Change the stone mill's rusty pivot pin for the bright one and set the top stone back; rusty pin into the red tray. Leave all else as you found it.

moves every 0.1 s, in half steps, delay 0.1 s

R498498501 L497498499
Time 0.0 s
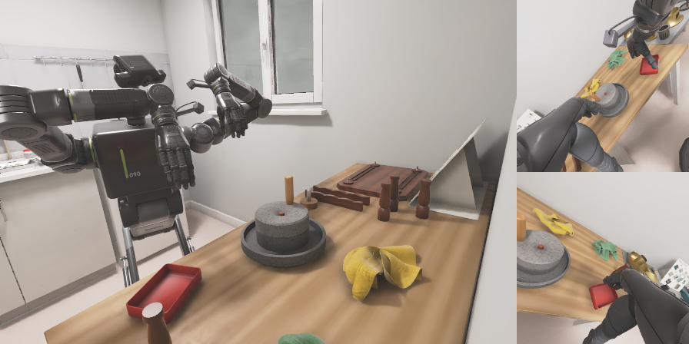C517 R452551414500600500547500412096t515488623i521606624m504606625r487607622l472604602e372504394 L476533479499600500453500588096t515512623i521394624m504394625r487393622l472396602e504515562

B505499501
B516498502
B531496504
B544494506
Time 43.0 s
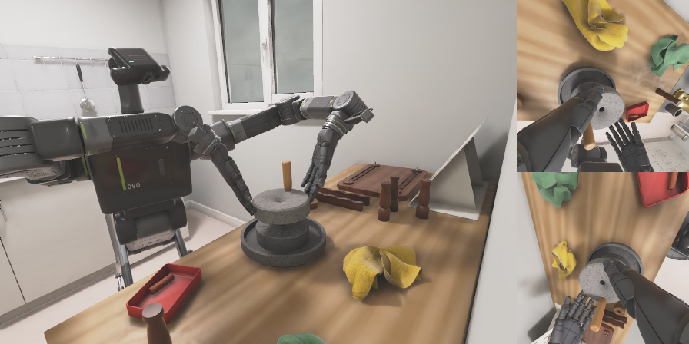C517 R505549409596515523487598487031t555604575i526643597m503657598r482644599l460622585e397517360 L524548413405514474484402506032t556396574i527356597m505342596r483355597l460377585e532518499

R528474532m504468526 L466486524i499511511r502503504
R525476516i498494507 Li499511511
Rr503491509 L464486501i500510510m496531527r502504505
Ri498495507
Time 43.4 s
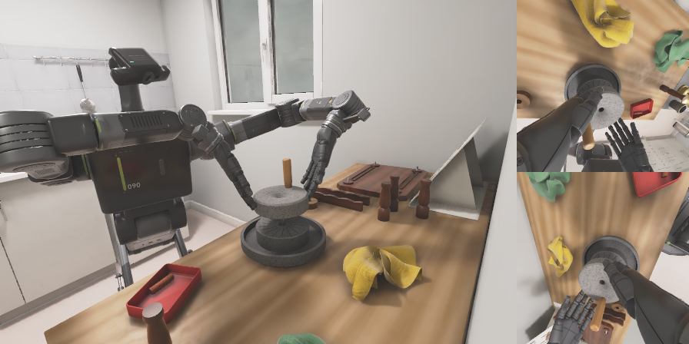C517 R505549415596516521487598487031t555604575i527643597m503657598r482644599l460622585e401515363 L525548418404514476484402506033t556396574i527356597m505342595r483354596l460377585e531520503

Ri498495506m504468526 Li500509509m496531527
Ri498496505r503491509 Li500510509
Ri498495506m504468526 Lm496531527
Rr503491509 Li499512511m496534529r502505505
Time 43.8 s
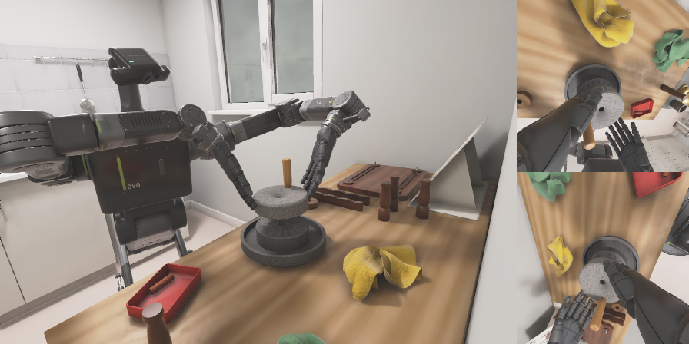C517 R505549415596515521487598487032t555604575i527644596m504657597r482645598l460622585e401515364 L525548418404514476484401506033t556396574i527356596m505341595r482354596l460377585e531520503

R525482503m504468526r503491508 L464494497
R524492501i497495505 L466504494m496531527r503505506
R524506501i497494506 L466516494i500512512
R525516503i497495505m504469526r503491509 L466526496
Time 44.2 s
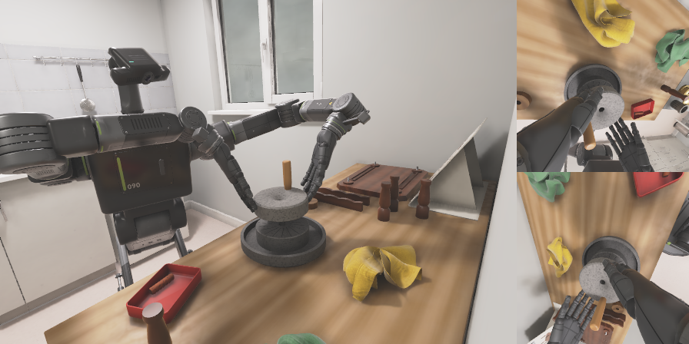C517 R505551414596515521487598487032t555604575i527644597m504657597r483644598l460622585e401516363 L525550418404514476484401506032t556396574i526356596m504342595r482355597l460377585e532521503

R526522505r503491509 L465532499m497531527r503504505
R526520507 L465530499r503504504
R521512505i497496504e509542495 L467522498r503503504
R517504504i497496503r502491508e503536492 L471514498e508520493
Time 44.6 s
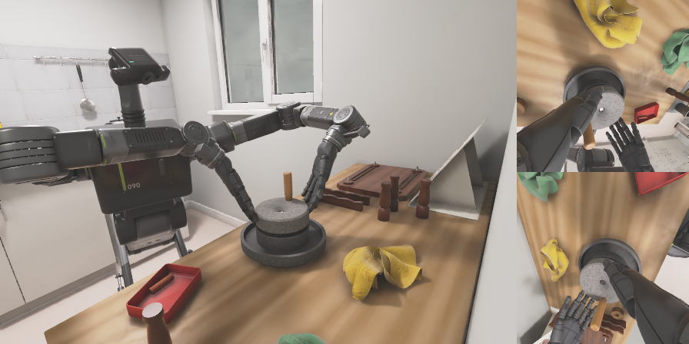C517 R505560414597515521487598487031t555604575i527643598m504657597r483644598l460622585e402521362 L525558418404514476484401506033t556396574i526356596m504342595r482354597l460377585e532523503

R508492499i497496503m504469526r502492508 L480504499r504504504
R498486494i497497501r502492508 L493494498m498531527r504504505
R486484491i497499499m504469524r502495506 L506490500m498531526r503503502
R474482489i497500498r501497504 L520488503m499531524r502504503
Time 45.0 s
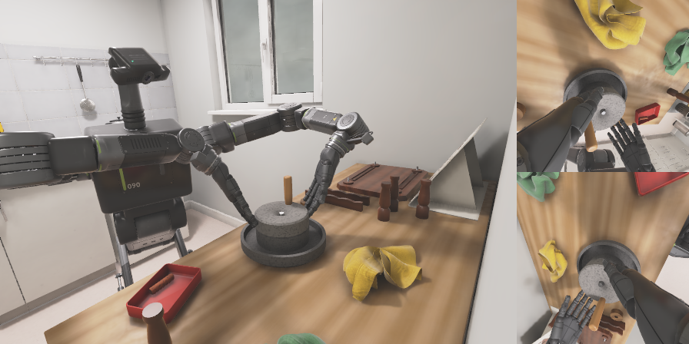C517 R503562413597512522490599488028t555604575i526640601m505653602r484640603l460622585e400523360 L527561418403511477487401507027t556396574i526362602m503347602r485357601l460377585e533524502

R468466489i501503497r500499501 L524472508i500508506m500527520r498498497
R471440492i502501499m502477515r499504496e464482486 L523442508i500496497r497496495
R476416499i502501499m501488508r498505495e471458498 L517416511i500490491m501513508
R477406507i501501499m498514491r498506493e476448505 L512406515i500489489m502492495r499496495
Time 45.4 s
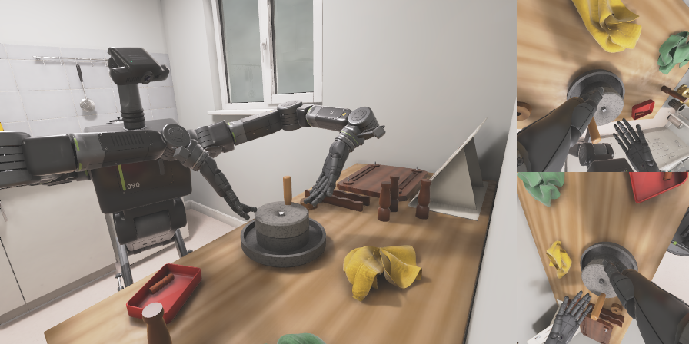C517 R497553411597506522496599489015t555604575i526642598m508626623r484640603l460622585e393522357 L533553419403506477492401509012t556396574i526366606m502373623r483360603l460377585e533523498

R477404518i501501500m497525482e482448509 L510406526m502476483r499496495
R475410529i501501500m497522482e489448517 L509410539i500497497m501477482e498488505
R473416541i500501500m498510491 L506414547m501487487e494488517
R470424544m499504495 L503424551e493488520
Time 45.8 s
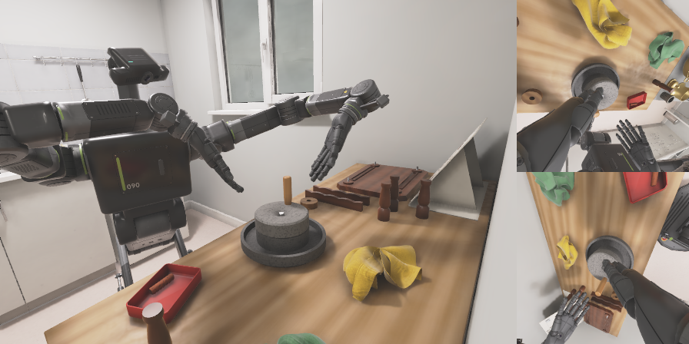C517 R492535415597505522498599489028t555604575i527643597m505651605r482645597l460622585e389511359 L535535425403504477494401509028t556396574i527357597m504349606r483359602l460377585e532518499

R474432538 L500432545m500498498e489468515
R479454528 L500454532500502500500m500499499e481450505
R487470516 L500470517e480448499
R494486507 L499484509e487468499
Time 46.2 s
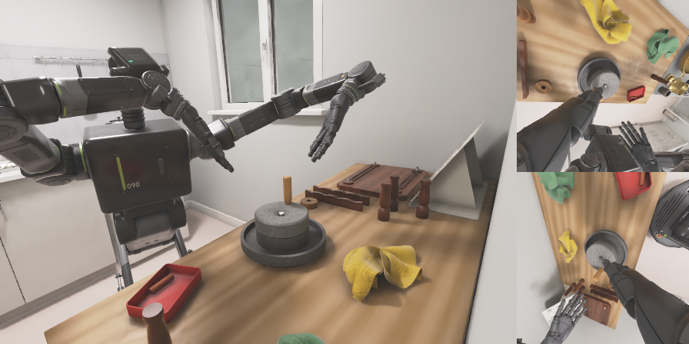C517 R488523422597504522498599489029t555604575i527644597m504653602r482645597l460622585e387502363 L536523433403504477494401509030t556396574i527357597m504347602r483359602l460377585e529512503

R497494503 L498492505500500500500e496488500
hold
R496496501
hold
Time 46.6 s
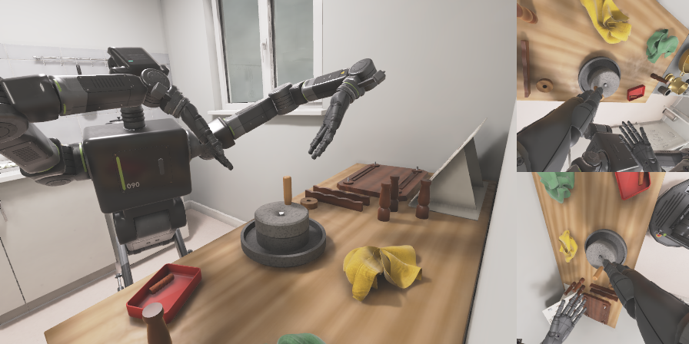C517 R488522423597504522498599489029t555604575i527644597m504653602r482645597l460622585e387500364 L537522434403504478494401509030t556396574i527357597m504347602r483359602l460377585e527508503

hold
hold
hold
hold
hold
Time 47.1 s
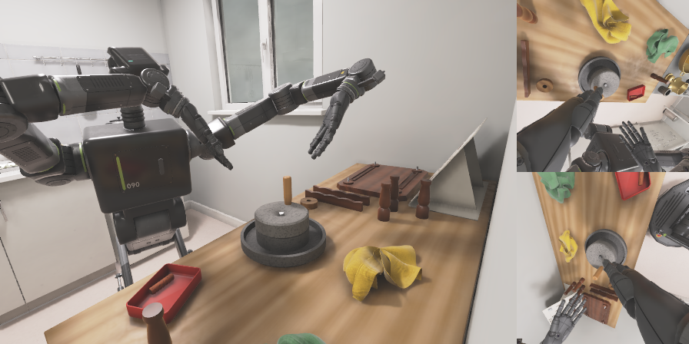C517 R487522423597504522498599489029t555604575i527644597m504653602r482645597l460622585e387500363 L536522434403504478494401509030t556396574i527357597m504347602r483359602l460377585e527508503

hold
hold
hold
hold
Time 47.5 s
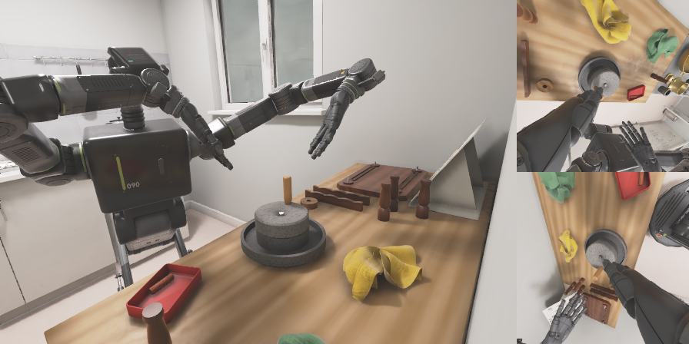C517 R487522423597504522498599489029t555604575i527644597m504653602r482645597l460622585e387500363 L536522434403504478494401509030t556396574i527357597m504347602r483359602l460377585e527508503

done
